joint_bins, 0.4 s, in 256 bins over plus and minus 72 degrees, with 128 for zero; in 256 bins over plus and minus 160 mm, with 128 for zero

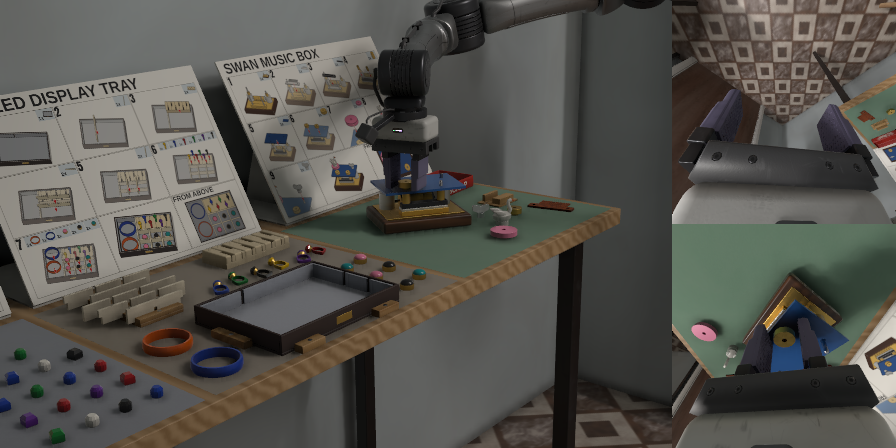R joints 46 73 -50 70 80 -84 14, 465 -656 83, 0 0 -100, -36 -93 0, 34. L joints 88 10 -82 91 88 -97 81, 497 -47 232, 0 0 -100, 0 -100 0, 94. Torso joints 367. Base. Camera 1998 -544 479, -95 -14 -29, -14 99 -3

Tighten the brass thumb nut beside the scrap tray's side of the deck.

128 128 128 128 128 128 39 94 128 128 128 128 128 128 128 255 128 128 128 128
